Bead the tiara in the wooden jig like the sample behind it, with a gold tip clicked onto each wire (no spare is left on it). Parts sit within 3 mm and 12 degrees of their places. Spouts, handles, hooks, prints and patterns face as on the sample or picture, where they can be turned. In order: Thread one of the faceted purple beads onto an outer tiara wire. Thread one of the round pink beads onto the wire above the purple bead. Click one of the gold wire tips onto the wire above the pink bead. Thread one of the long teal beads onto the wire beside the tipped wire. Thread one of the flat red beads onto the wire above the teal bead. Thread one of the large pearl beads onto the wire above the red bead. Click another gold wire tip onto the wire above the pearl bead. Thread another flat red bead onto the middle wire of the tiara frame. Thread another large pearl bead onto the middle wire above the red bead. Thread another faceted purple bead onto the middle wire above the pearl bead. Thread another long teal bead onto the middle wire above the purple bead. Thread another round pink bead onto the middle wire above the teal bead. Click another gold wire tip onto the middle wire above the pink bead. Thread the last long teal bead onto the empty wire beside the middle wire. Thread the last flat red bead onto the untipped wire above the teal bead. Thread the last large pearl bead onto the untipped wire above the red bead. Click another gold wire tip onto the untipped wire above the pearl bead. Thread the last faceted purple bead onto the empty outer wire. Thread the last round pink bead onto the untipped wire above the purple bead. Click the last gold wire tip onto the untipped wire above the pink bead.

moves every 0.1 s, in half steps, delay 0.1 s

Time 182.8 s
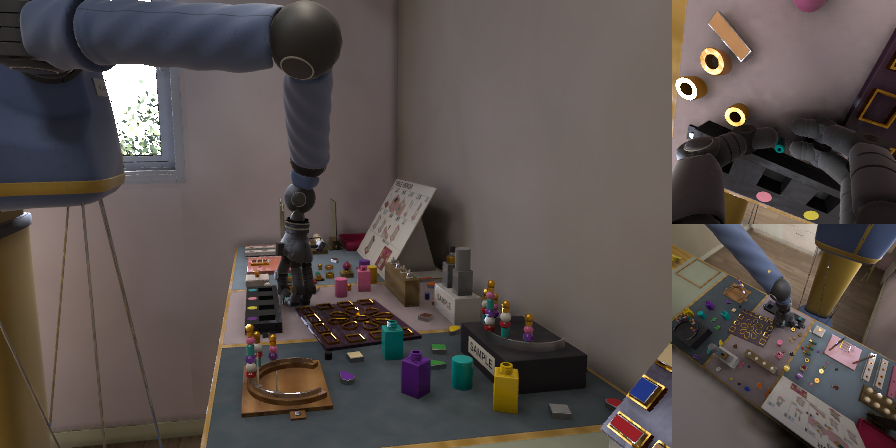C509 R465598558489599502550507414015t500481659i515518660m485518661e482459464

R487498499501522487500
R488498497501520487500
R491498499501514491500
hold
hold
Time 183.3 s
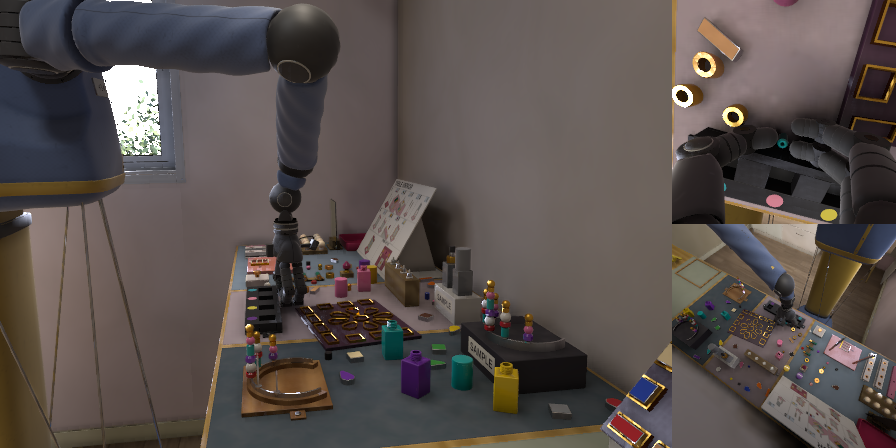C509 R463598557498600503536504407014t500481658i515518660m485518661e481460462

Rt500505500i500496500m500495499
Rt500506500i500495500m500494499
Ri500495500
Rt500504500i500495500m500495500
Rt500498500i500495500m500501500
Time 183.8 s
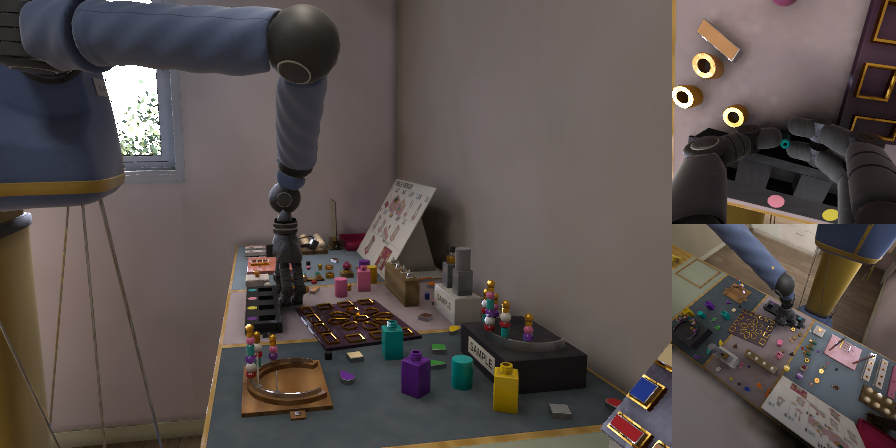C509 R463598557498600503536504407004t500486659i515512660m485514660e481460462

Ri500495500
Rt500500499i500500499m500499499
Rt500503499i500500499m500497499
hold
hold
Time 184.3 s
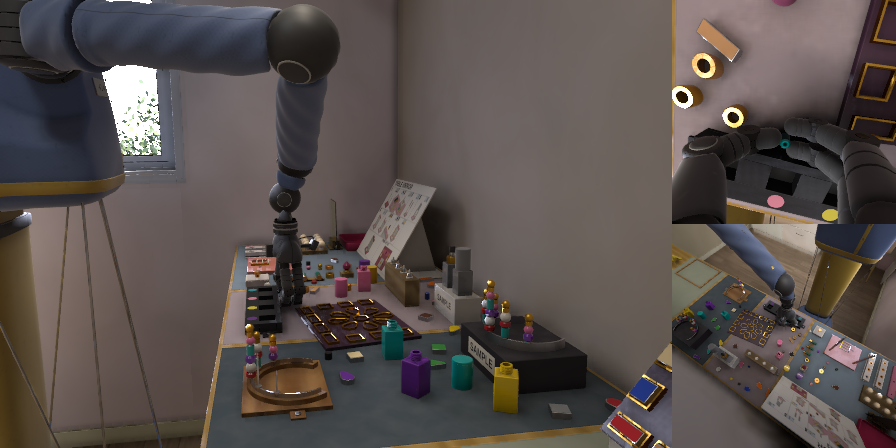C509 R463598557498600503536504407003t500486658i515510659m485514660e482460462

R497486501m500497499
R497474501
R498464496
R497460486498502499500e496470479
R496454463498508499500e485468454
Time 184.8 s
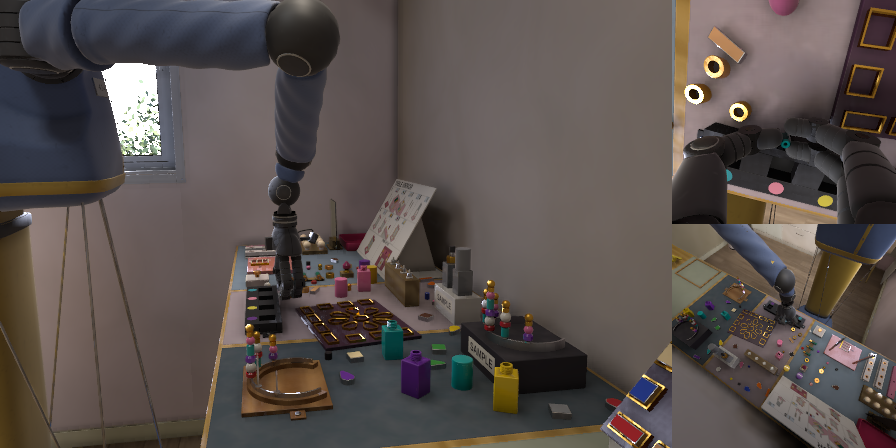C509 R463591556499600503536503407002t500487658i515510659m485513660e481456460

R497450438500514500500e470466426
R496454414500518500500e456466402
R495458402500522500500
R493464398499522502500
R494468396497522501500
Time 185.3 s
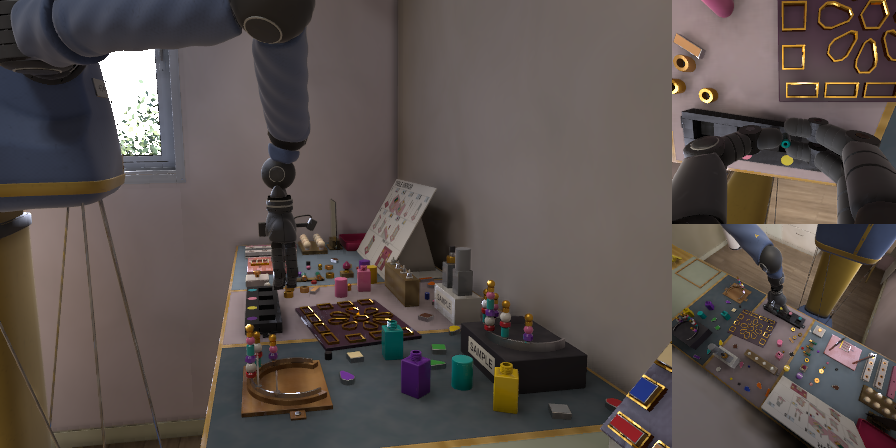C509 R462580533500600504519504402002t500487658i515510659m485513660e469447434

R496470397497522501500
R496470397500522500500e416482394
R495470395500522500500
R495470395497522501500
R494472396497522501500
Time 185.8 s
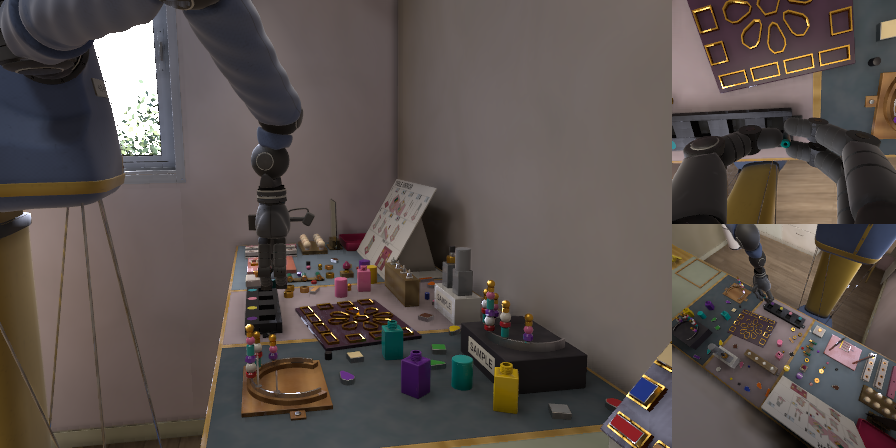C509 R462573504500600504498504400002t500487658i515510659m485513660e446444405

R496472397498522499500
R494472396498520499500e387500419
R494470396499522502500e386502425
R494468396499522502500e384512433
R495470395498522499500e382516439
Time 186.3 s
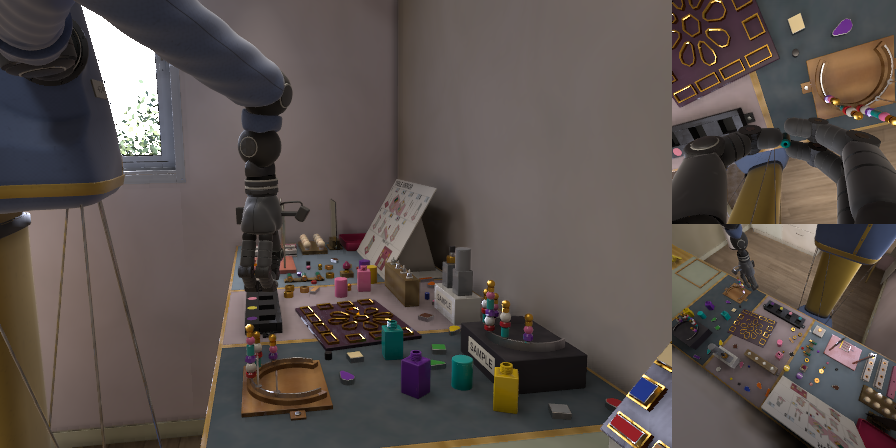C509 R461565475501600504478504402002t500487658i515510659m485513660e415445382

R496474397498522499500
R494474396497522501500
R495478399497522501500
R497488403498522499500
R496506409498520499500
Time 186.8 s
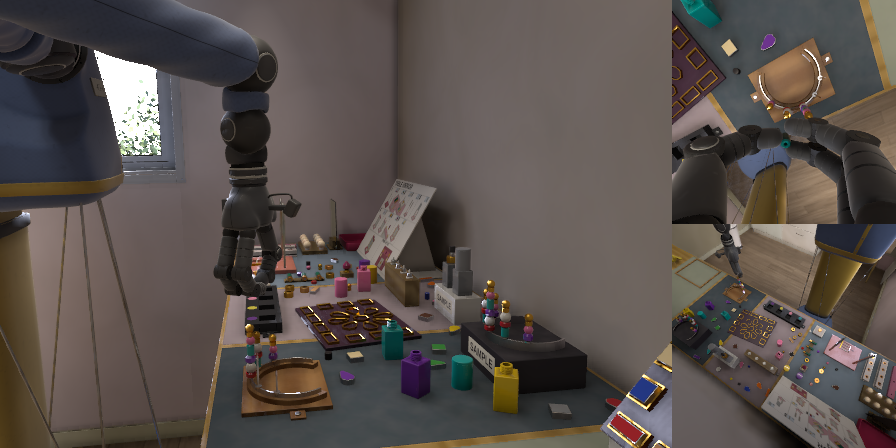C509 R461560447502600504458504409002t500487658i515510659m485513660e386450371

R496524416498520499500e437522488
R496544437498522499500e462516494
R498554460498520499500e483506497
R498550480498514499500
R499536495498508499500
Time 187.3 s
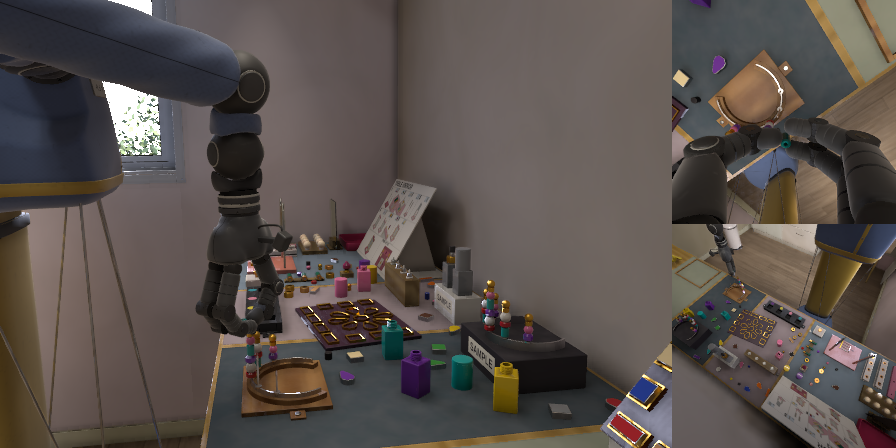C509 R461572432502600503443503418002t500487658i515510659m485513660e378453369

R497516501
hold
R496496502
hold
hold
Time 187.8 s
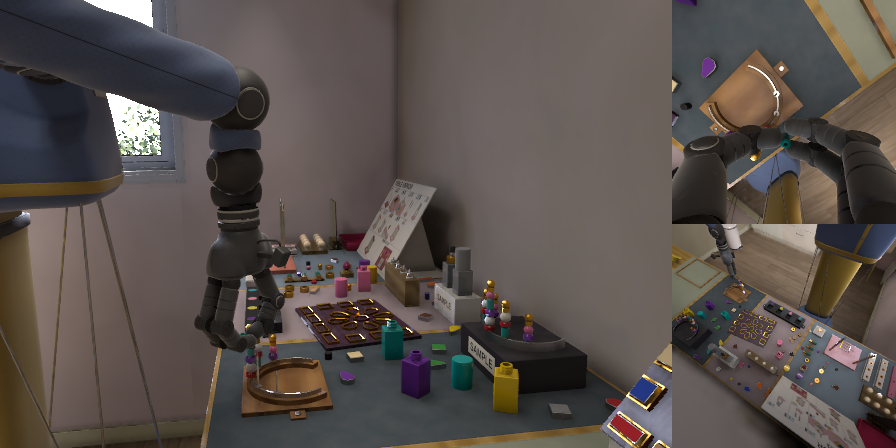C509 R461574432502600502442503419002t500487658i515510659m485513660e378453369

hold
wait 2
R509500508
R520506514
R520514514
R513518510
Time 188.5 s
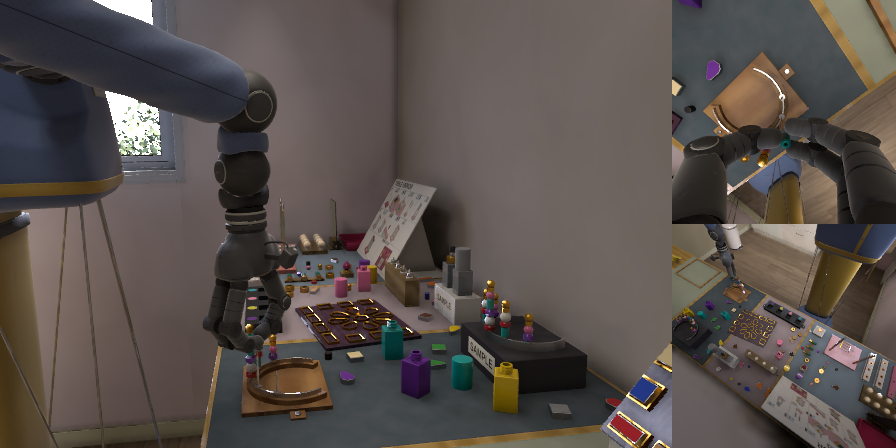C509 R464576434502600502442503419002t500487658i515510659m485513660e384452370

R504516505
R499514502
R497518501
R499522502
R499532502
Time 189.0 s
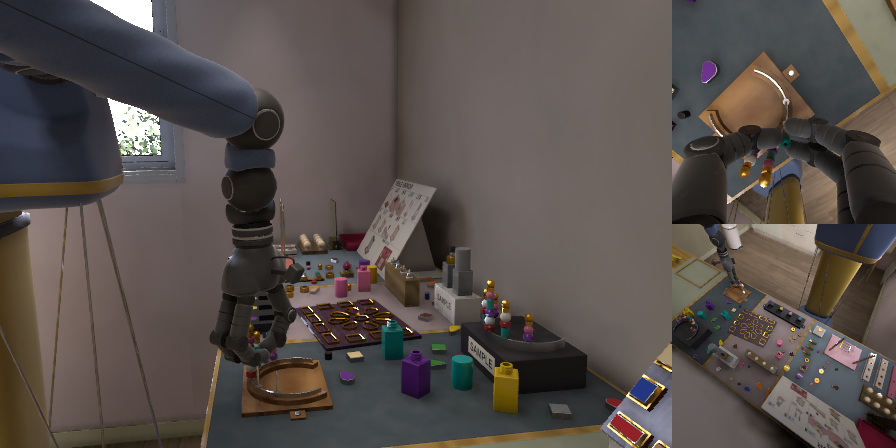C509 R465582434502600502442503419002t500487658i515510659m485513660e387452371

R499542502
R497538501
R497526501t500501500
R499512502t500501500m500499500
Rt500499500i500501500m500501500
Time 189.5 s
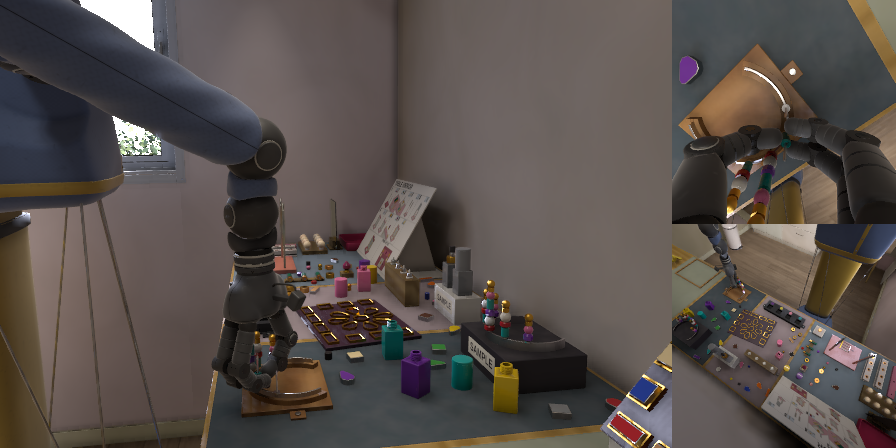C509 R465591434502600502442503419003t500486659i515510659m485513660e391452373

Rt500498500i500503500m500502500
R496496502t500496500i500504500m500503500
hold
Rt500498500i500503501m500501500
Ri500503501
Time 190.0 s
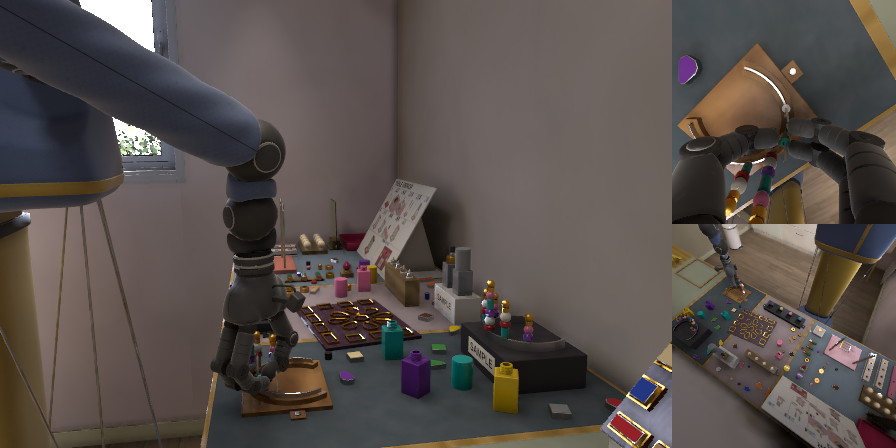C509 R465591434502600502442503419010t500483659i515515660m485516661e391452373

hold
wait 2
R499482502t500496500i500505500m500504499
R499466502
R499446502
R497432501
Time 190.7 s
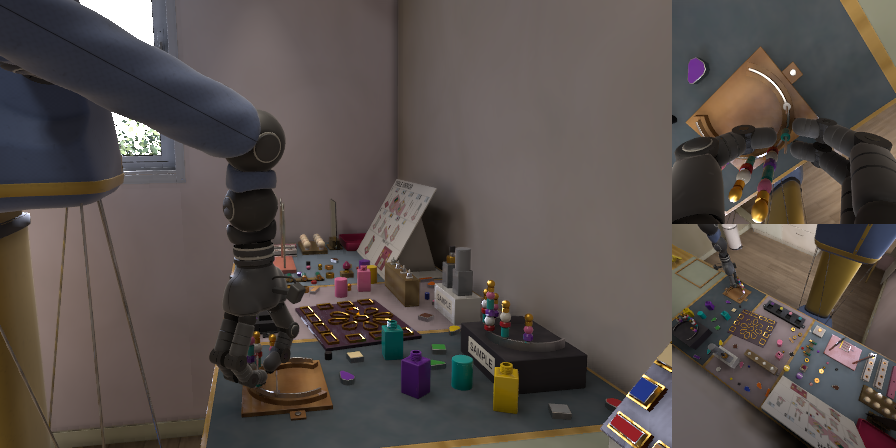C509 R465585434502600503442503419018t500479659i515520660m485520660e388452372

R496416502500502500500t500499500
R498408508
R501410526499504502500
R503422550499506502500
R508458581499506502500
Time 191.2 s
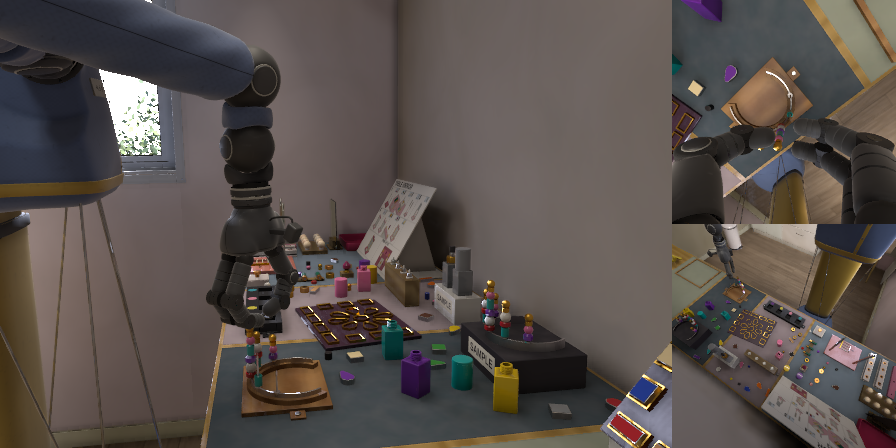C509 R465563439503600502440504420020t500478659i515520660m485520660e385451371

R510494601499508502500
R509514610501508503500
R506516611501508503500e601488537
R506514611500508500500e604486543
R506514611500508500500e604490548
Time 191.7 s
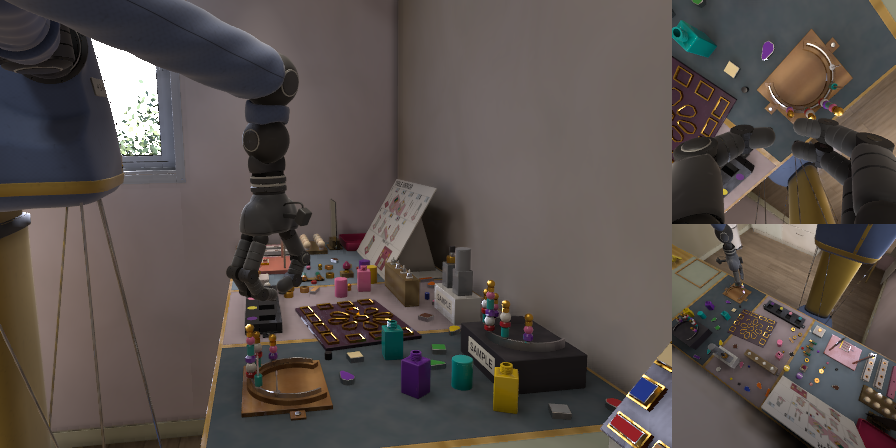C509 R468565467502600501434502425020t500478659i515520660m485520660e412447381

R507516609500508500500e602496556
R507516609502510501500e601498560
R507516609502510501500e599500568
R507514609501508498500e595506571
R507514609501508498500e592506576
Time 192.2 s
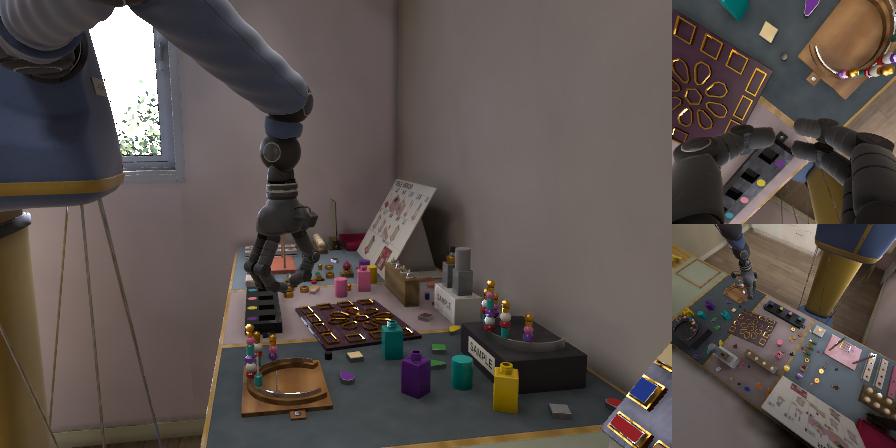C509 R470571497502600501428502431020t500478659i515520660m485520660e441446401

R507514609500508500500e591506582
R506516608500508500500e586510586
R507516609502508501500e576514587
R507516609502508501500e570518593
R507514609500508500500e568516596
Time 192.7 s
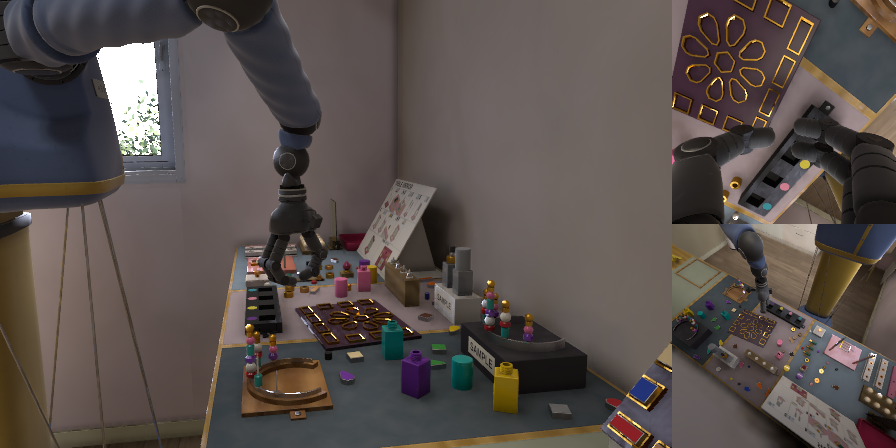C509 R473576526501600501422501437020t500478659i515520660m485520660e465449427

R506514608501508498500e559518596
R507514609501508498500e554520597
R506516608500510500500e550520600
R507516609500510500500e545522601
R507514609501508498500e537524601
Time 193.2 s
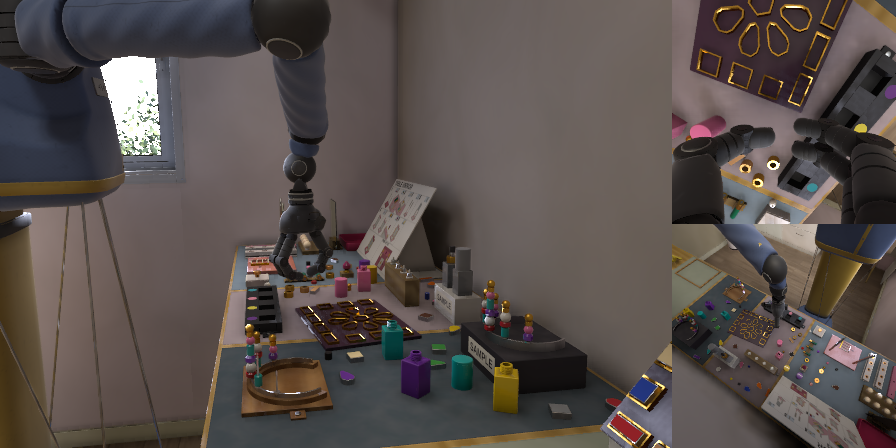C509 R475581555500600500417500444020t500478659i515520660m485520660e480453457

R507516609501508498500e533522601
R506518608500508500500
R507514606500508500500
R506514604501508498500
R505518598501508498500
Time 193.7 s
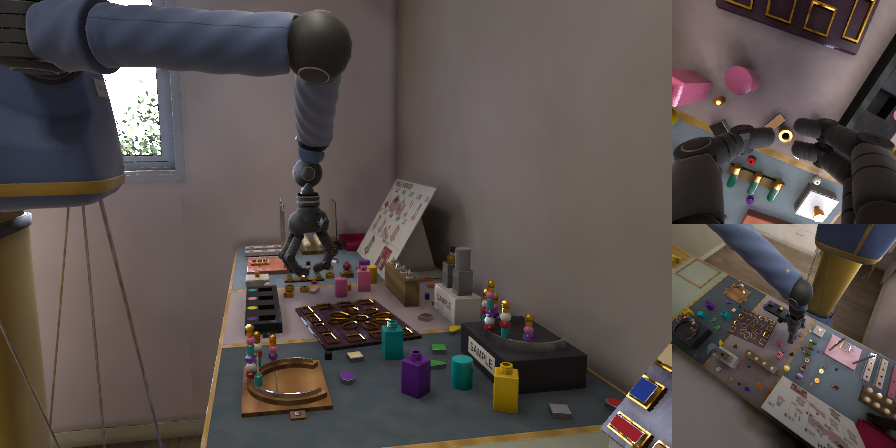C509 R477586584500600500413500451020t500478659i515520660m485520660e488459486

R505522589501508498500e508520584
R505522577501506498500e504518575
R503520558501504498500
R500518535
R499510513501502498500
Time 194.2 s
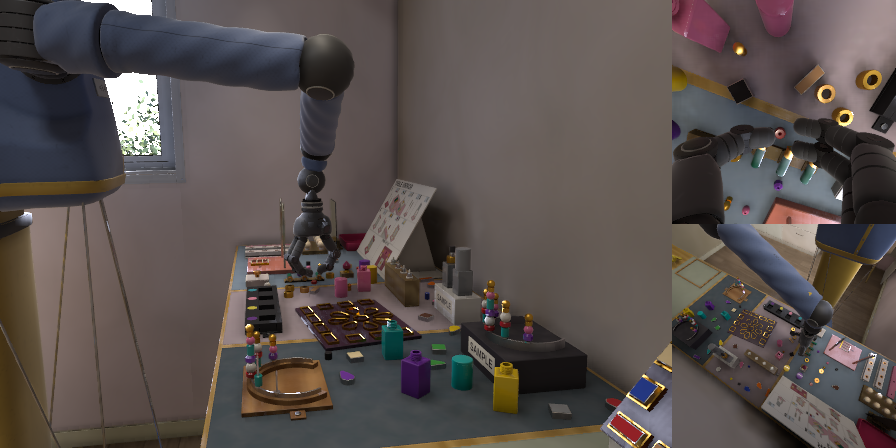C509 R478592602500600499411500455020t500478659i515520660m485520660e488464505

R498502503
hold
hold
hold
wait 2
R500504500
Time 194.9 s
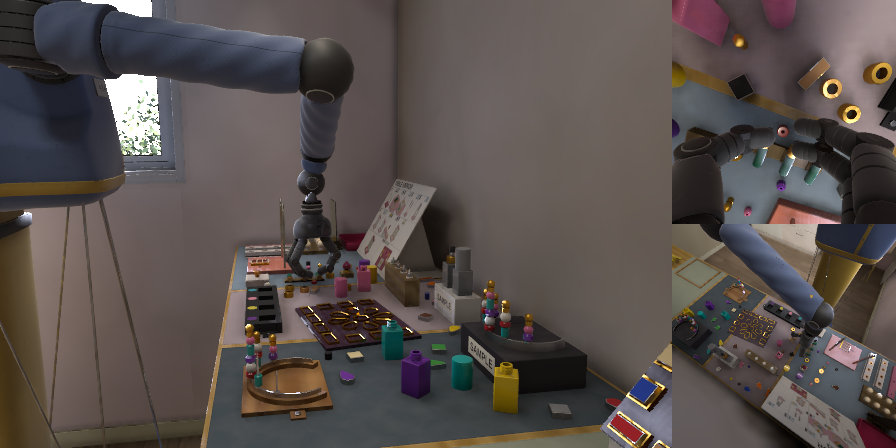C509 R478592603501600500410501455020t500478659i515520660m485520660e488465505

R500514500
R499522502
R497522501
R497518501
R497512501500500500500
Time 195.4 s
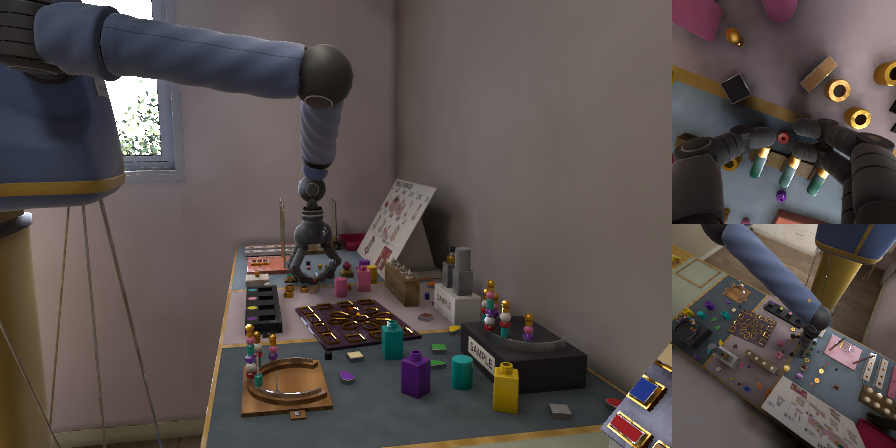C509 R479598602501600500410500456020t500478659i515520660m485520660e488468506

R499506502
hold
Rt500504500i500496500m500496500
Rt500505500i500495500
hold
Rt500504500i500495500m500496500
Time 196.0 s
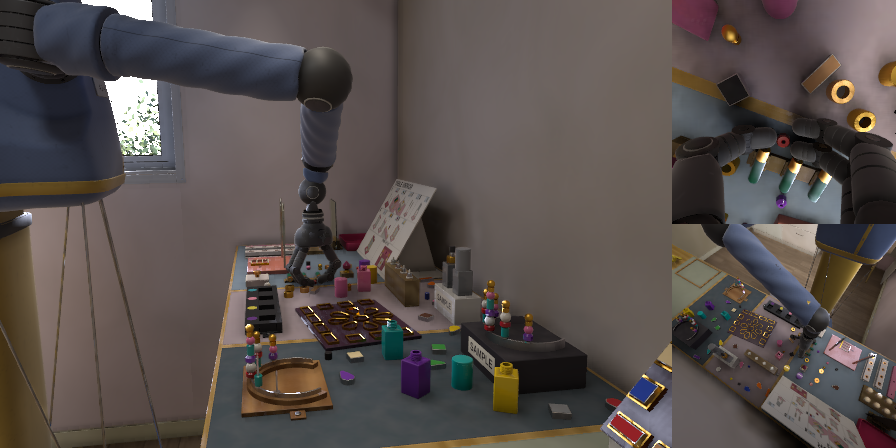C509 R479599602500600500410500456013t500482658i515517660m485518659e488469505

Ri500496500m500496500
Rt500503500i500496500
Rt500499500i500496500m500500501
Rt500498500i500496500
Ri500496500
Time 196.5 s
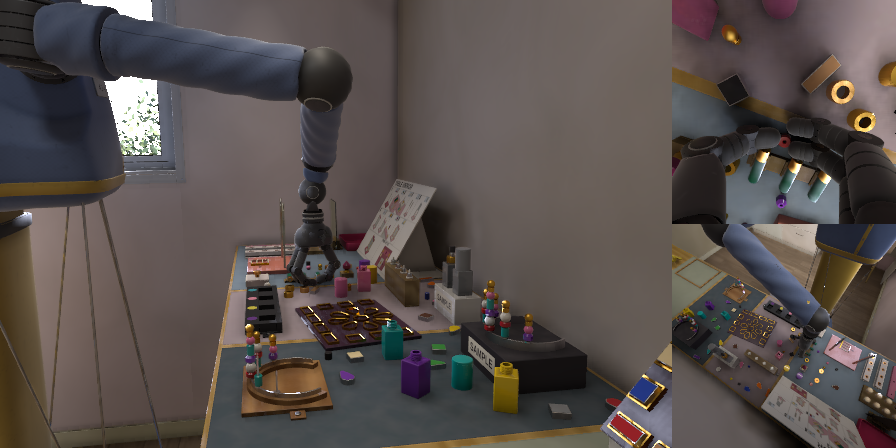C509 R479599602500600500410500455007t500484658i515511660m485516660e488469505

Rt500501500i500501500
Rt500502500i500501500m500499500
Ri500501500
Rm500498500
hold
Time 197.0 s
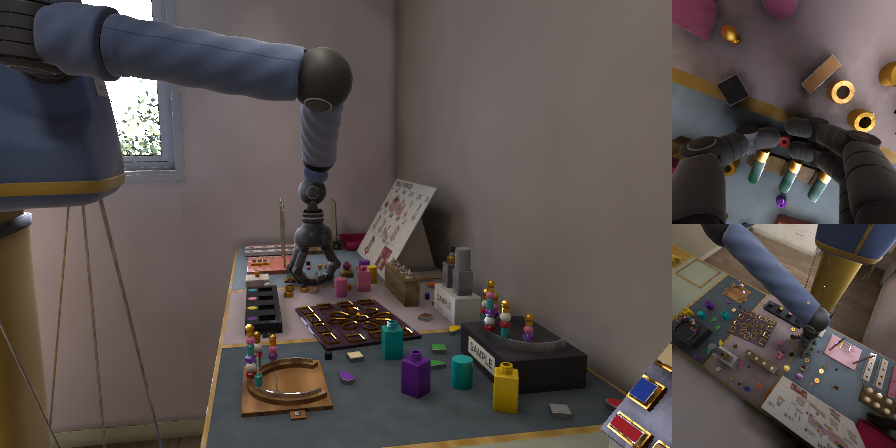C509 R479599602500600500410500455007t500484658i515510660m485516660e488469505

Rt500502500
R496498502
R496488502
R497478501
R497468493
R495466481t500501499i500499500m500497499
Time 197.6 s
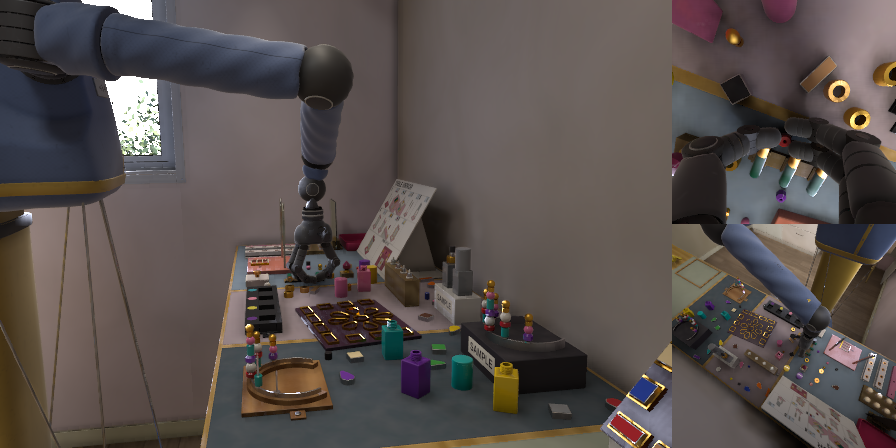C509 R478595602501600500410500455006t500485659i515510660m485516661e488467504

R492466455
R490468431500498500500
R489468412500496500500i500499500e493476410
R487470401499496502500t500502499e489470401
R486474399499496502500
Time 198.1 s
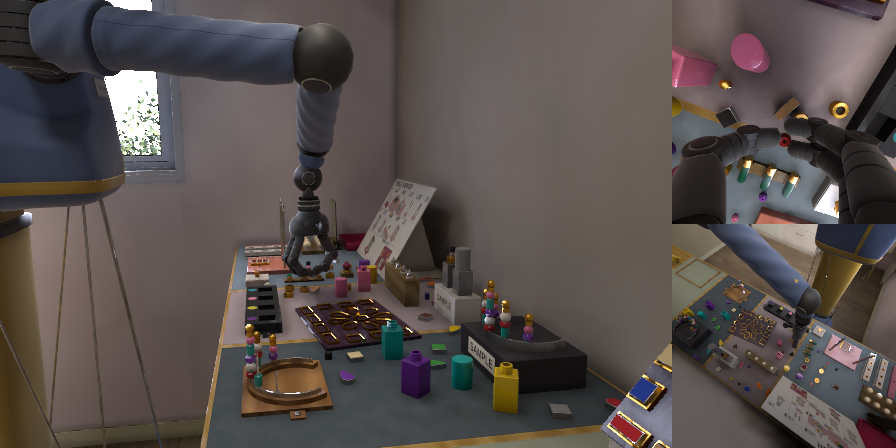C509 R476587582501600500411501454005t500485658i515509660m485515660e487460484

R487476397
R486476399499496502500
R484476398499496502500
R486476399497496501500e465476398
R487476397497496501500e459476397
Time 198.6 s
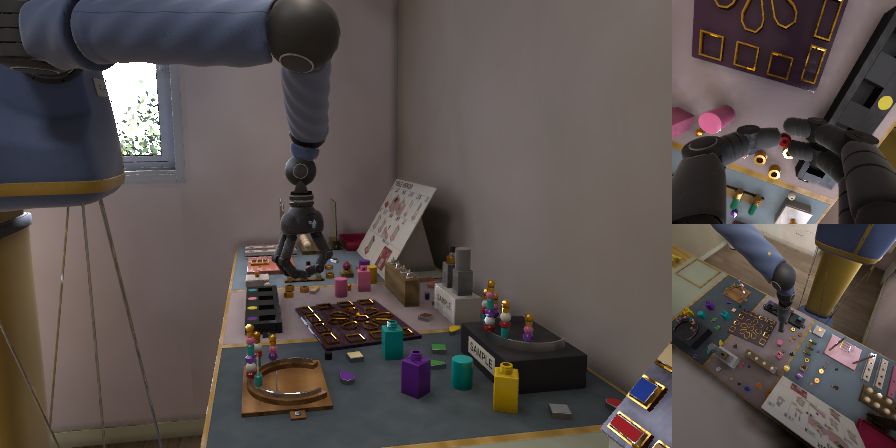C509 R473581554501600500413501450005t500485659i515509660m485516660e480454455

R487476397499496502500e450478391
R485476396499496502500e444484395
R487474397e439484399
R486476399498496499500e434484396
R484476398e427484396
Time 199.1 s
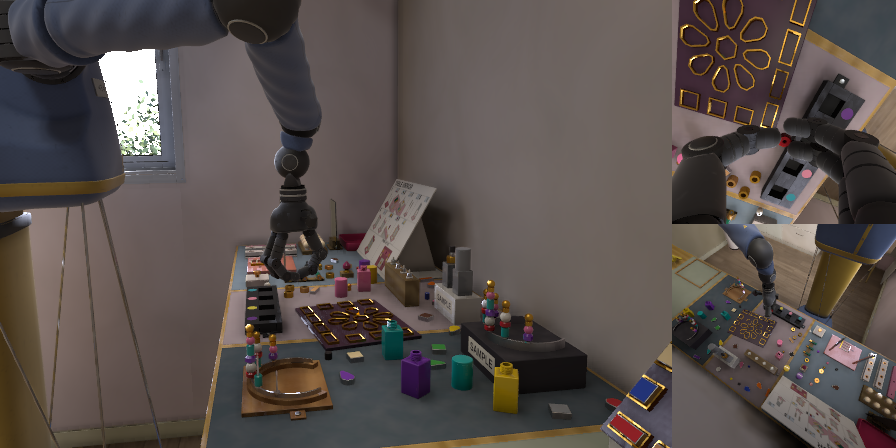C509 R470575525501600500415501447005t500485658i515509660m485516660e464449427

R486476399499496502500e420488399
R486474399499496502500e416490403
R487476397497496501500e411494407
R487476397498496499500e403494412
R486476399500496500500e398494416
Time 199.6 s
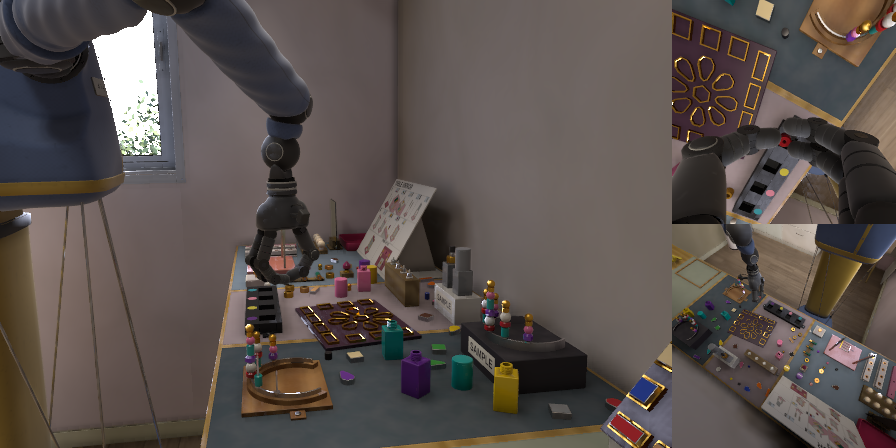C509 R468568497501600500417501444005t500485658i515509660m485516660e441446400

R484476398499496502500
R485474396
R486476399498496499500
R486474399498496499500
R486476399497496501500
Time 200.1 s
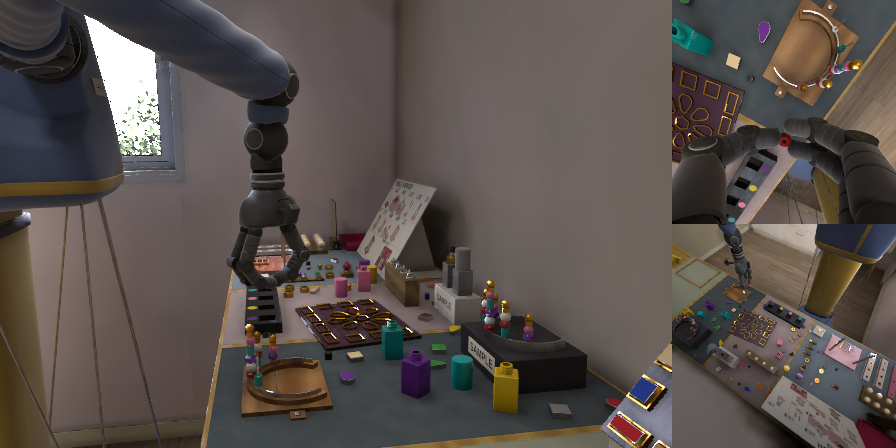C509 R464562469501600501419501441005t500485658i515509660m485516660e411447381

R486480399
R487486401498496499500m500497498
R485496405
R487512413497496501500
R489528424499496502500e440514488
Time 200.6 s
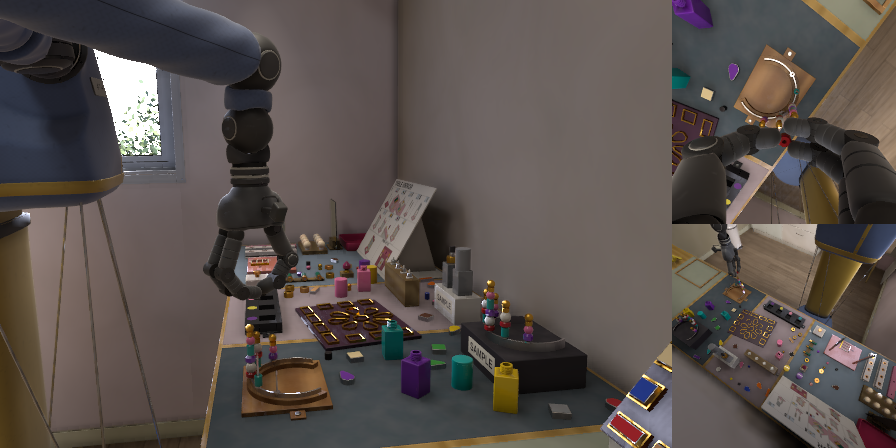C509 R461561442500600500421500438005t500485659i515509660m485515660e387450371

R494546443e459514490
R495556462498498499500
R494550483
R496534495
R497516501
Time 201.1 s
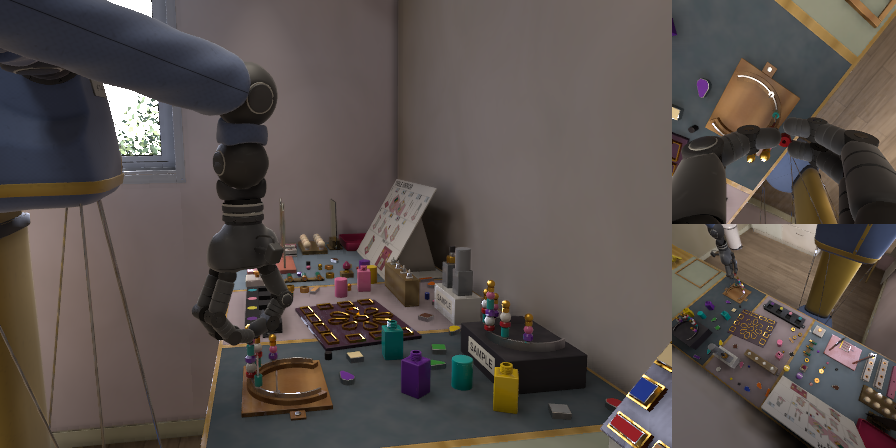C509 R461574432500600500423500437005t500485658i515509660m485515660e383451370

hold
hold
hold
hold
hold
R510500503
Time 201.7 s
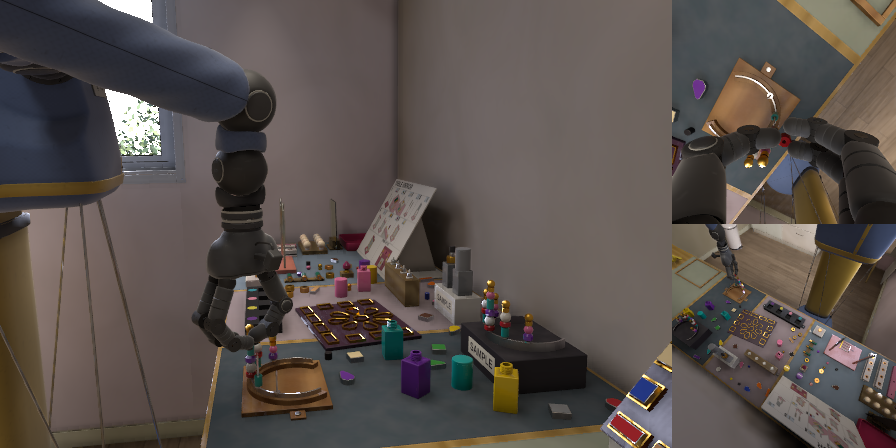C509 R461575432500600500422500437005t500485658i515509660m485515660e383451370

R522504506
R522514506
R514520504
R503518502
R499514502
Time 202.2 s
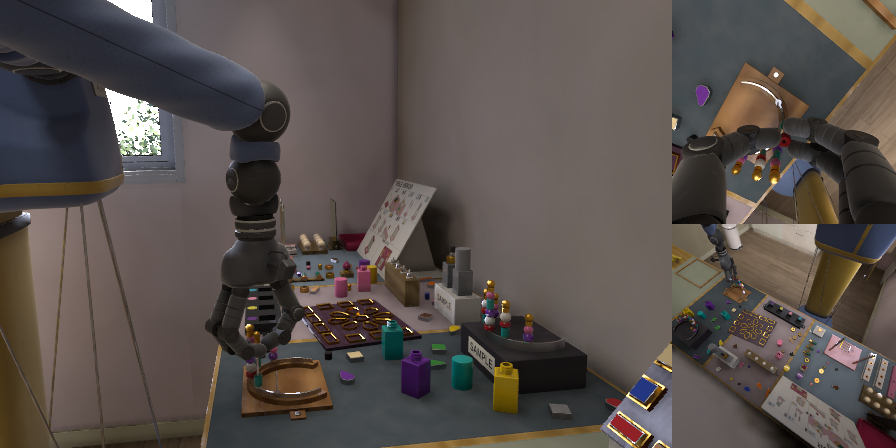C509 R465579433500600500422500437005t500485658i515509660m485515660e389451372

R496520502
R497526501
R499528502
R497524501t500501500
R497512501m500499500
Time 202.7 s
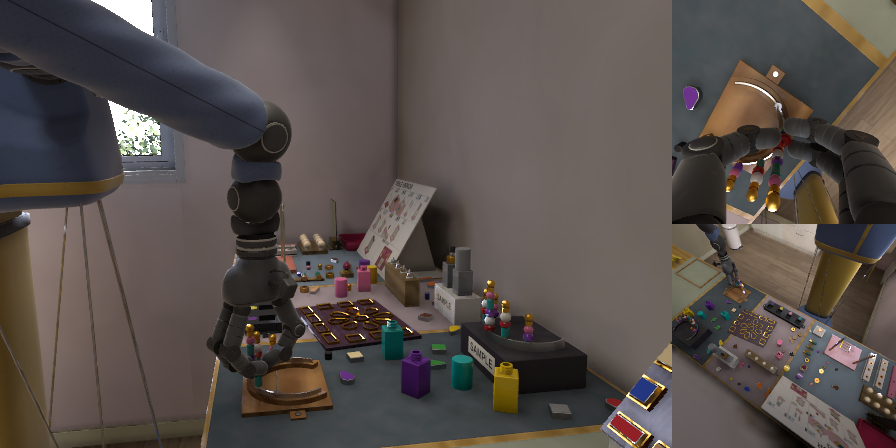C509 R465587433500600500422500437005t500485659i515509660m485515660e392451373

Rt500499500i500501500m500501500
Rt500498500i500503500m500502500
Rt500496500i500504500m500504500
Rt500496500i500507500m500504500
R499498502i500507501m500501500
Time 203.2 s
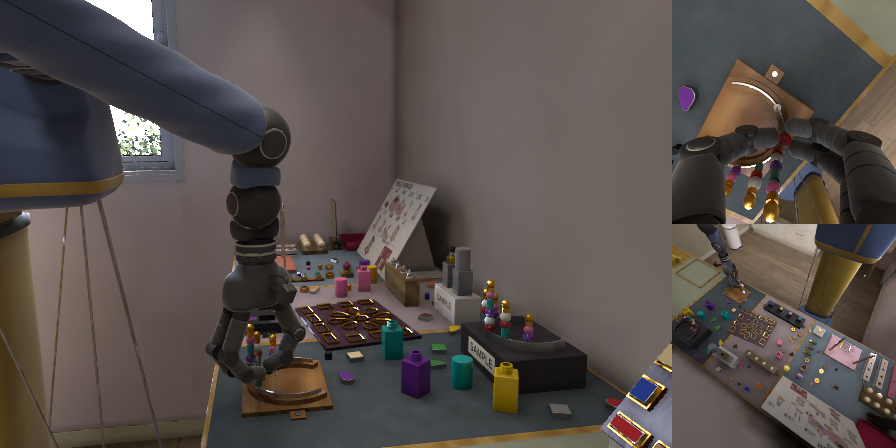C509 R465587433500600500422500437012t500481659i515512659m485519660e392451373

hold
hold
Ri500502500
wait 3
R499482502t500498500i500502500m500502500
R499464502
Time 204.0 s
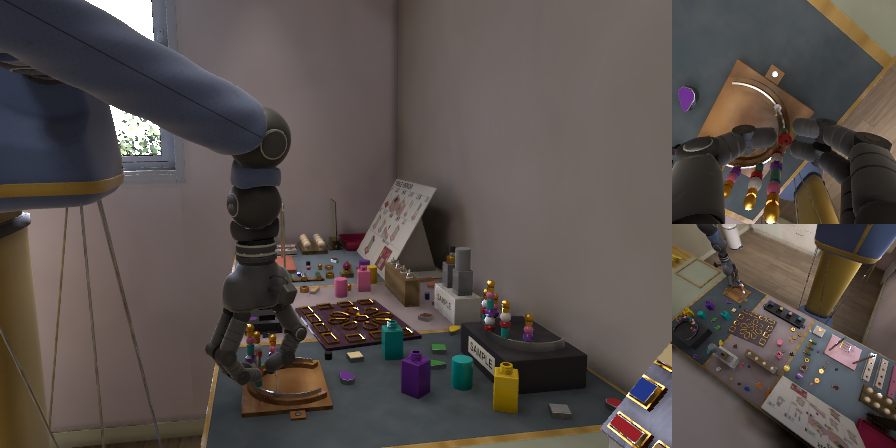C509 R465587433500600500422500437016t500480659i515518660m485518660e391451373

R496444502
R496428502
R496410507
R496404519
R494428550500502500500
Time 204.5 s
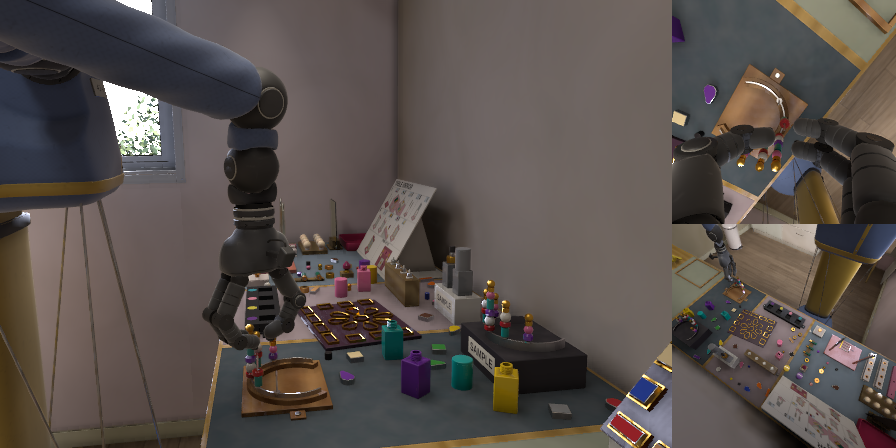C509 R465569434501600500422501437020t500478659i515520660m485520660e385450371

R491464585499504502500
R490494603499506502500
R488510609e581490527
R487516608502504501500
R485516607502506501500
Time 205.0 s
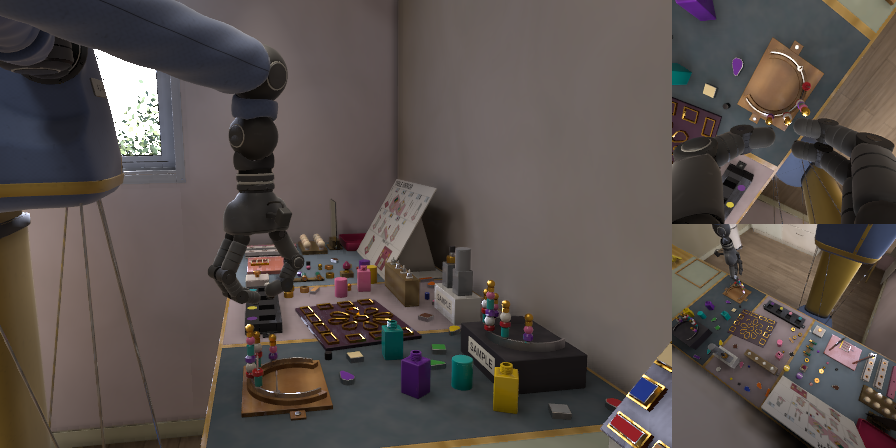C509 R463564457501600499420500440020t500478659i515520660m485520660e404448377

R482518608
R487516608500504500500
R487516608501504498500e606480561
R487516608501506498500e606472568
R485514619
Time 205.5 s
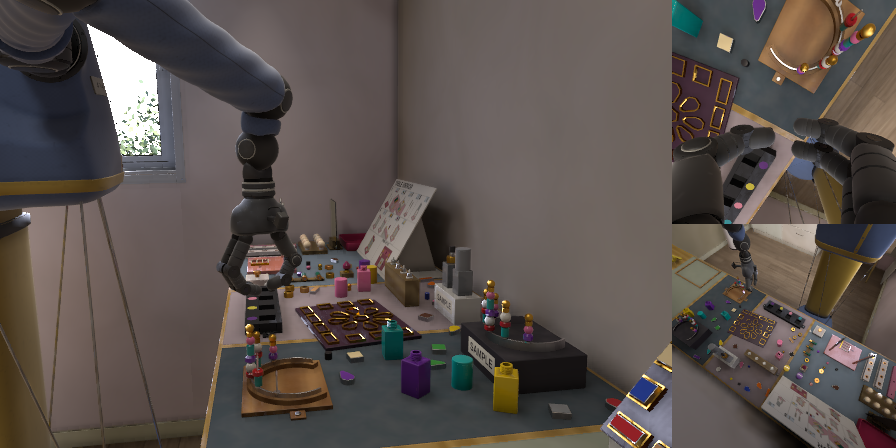C509 R459570484500600499417500444020t500478659i515520660m485520660e432447393

R486514617500504500500
R485518607502506501500
R485516607e586512586
R485516607502504501500e586508593
R487516608500506500500
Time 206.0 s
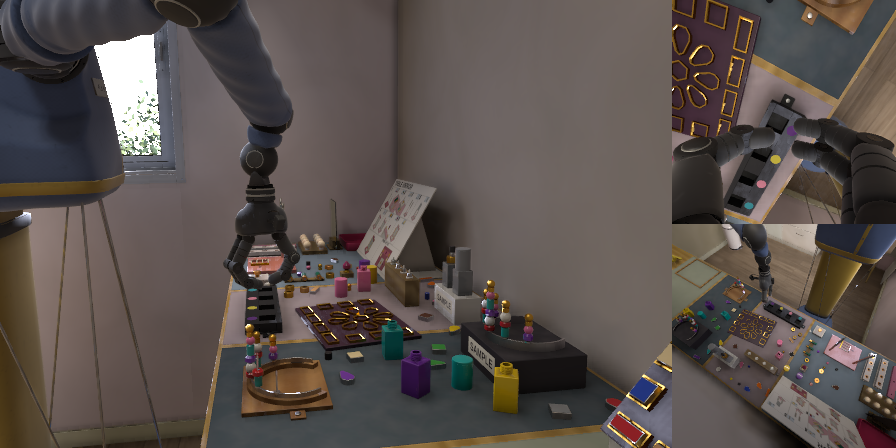C509 R455574515500600499415500447020t500478659i515520660m485520660e460449421

R487516608
R487514608503504499500
R485518607503504499500e556522601
R486518606501504498500e554520613
R486516606500506500500e547522609
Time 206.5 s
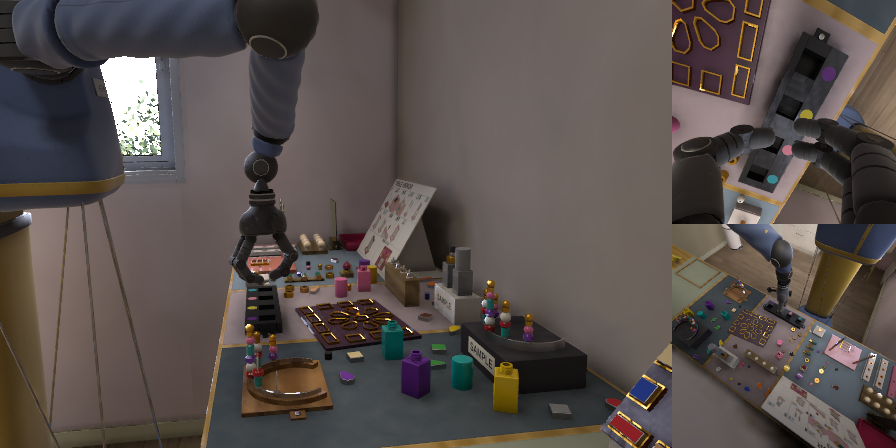C509 R452580544500600500413500451020t500478659i515520660m485520660e479454453

R485516607e538526609
R488516607503504499500e530524606
R486516606501504498500
R485518600501506498500
R487518597
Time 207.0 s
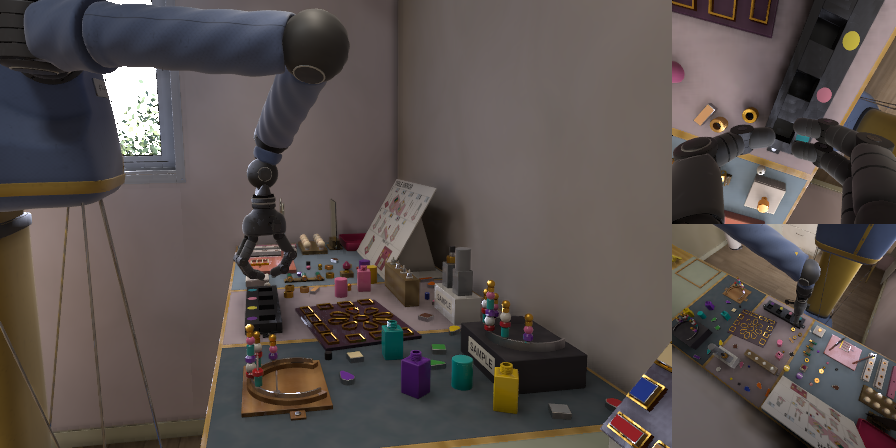C509 R449585573500600499411500455020t500478659i515520660m485520660e487461485

R489520589503504499500
R488522579502504501500e507504583
R492522556e506480571
R496516535501502498500e503484546
R496510514
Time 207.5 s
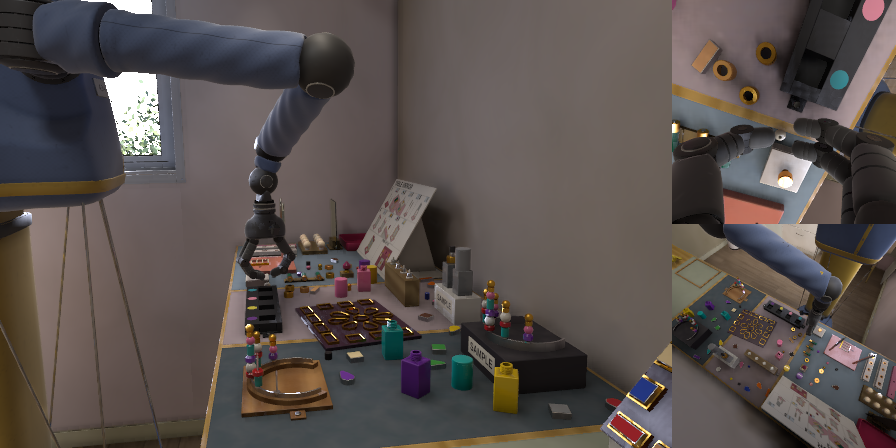C509 R446591593500600499409500458020t500478659i515520660m485520660e489462506

hold
hold
hold
hold
hold
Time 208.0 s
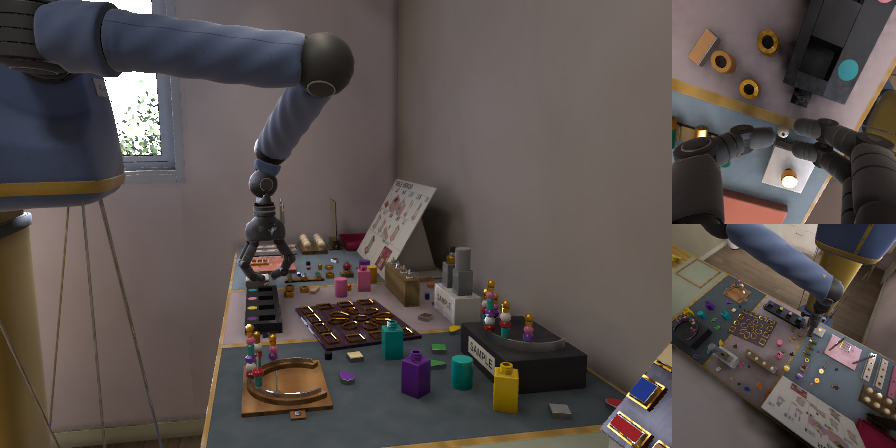C509 R446592593500600500409500459020t500478659i515520660m485520660e489462507

hold
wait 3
R497498501
R498500499
hold
R497498501
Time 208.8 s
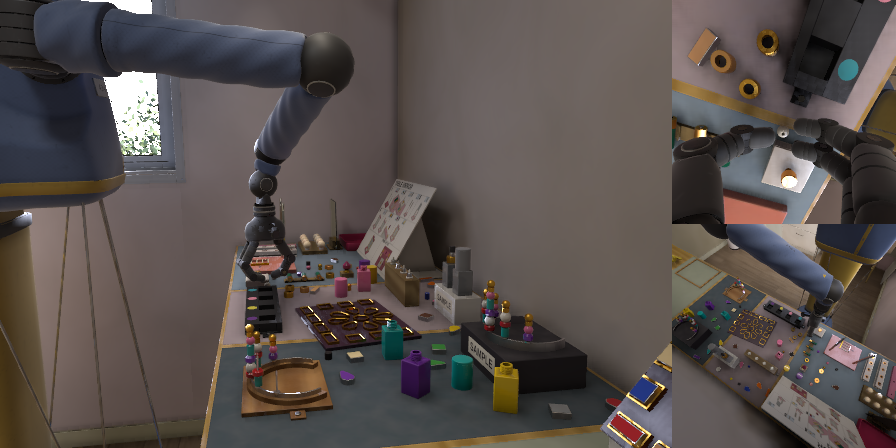C509 R446592593500600500409500459020t500478659i515520660m485520660e489462506

hold
hold
R499506502
R499516502
R499522502
R499522502
